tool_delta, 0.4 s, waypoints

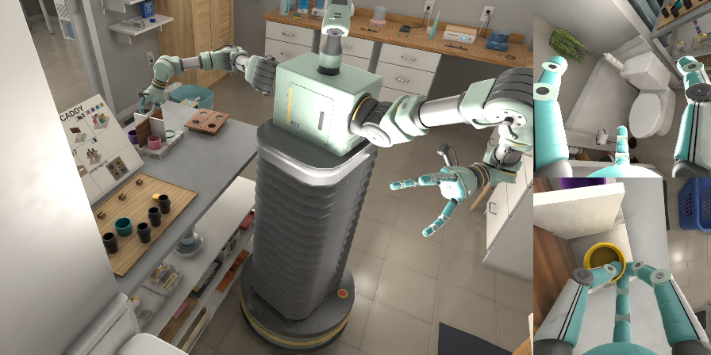R -477 831 1403, -39 89 -25, -48 4 88, 0, tips 0 -8 147, 7 4 146, -6 5 146. L 382 576 652, -93 21 -31, -25 29 93, 142, tips 0 82 147, 71 -41 147, -71 -41 147. Base. Camera 897, 3 63 78, 100 -5 0

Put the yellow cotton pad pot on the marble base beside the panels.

R495501509501499501500t500511494i498493498m504491496 L500500500500500500500 B500500500
